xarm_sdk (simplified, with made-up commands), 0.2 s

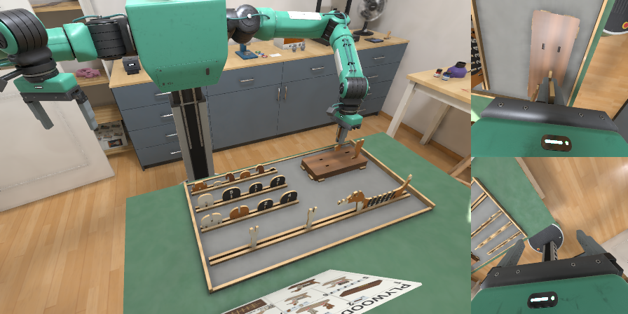R 426 -348 391, -1 0 -100, -39 -92 0, 110. L 450 514 133, 8 -3 -100, -100 0 -8, 6. Base. Camera 1040 -106 687, -74 23 -64, 32 95 -3
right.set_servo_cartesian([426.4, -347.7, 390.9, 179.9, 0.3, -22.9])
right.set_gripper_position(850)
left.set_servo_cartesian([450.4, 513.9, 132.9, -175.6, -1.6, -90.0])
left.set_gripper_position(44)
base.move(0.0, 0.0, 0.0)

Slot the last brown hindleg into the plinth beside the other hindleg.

right.set_servo_cartesian([426.6, -347.7, 390.8, 179.9, 0.3, -22.9])
left.set_servo_cartesian([440.9, 562.7, 122.9, -175.2, -1.5, -89.5])
left.set_gripper_position(0)
